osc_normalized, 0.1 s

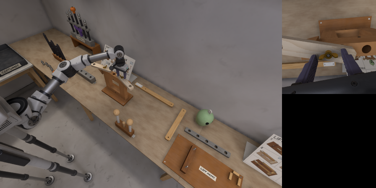R 862 -152 319, 0 0 -100, -14 99 0, 52. Base. Camera 338 -689 1050, 51 33 -79, 59 -81 5

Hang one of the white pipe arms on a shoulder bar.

[-0.025, -0.033, 0.106, -0.018, 0.001, -0.070, -0.32, 0.000, 0.000, 0.000]
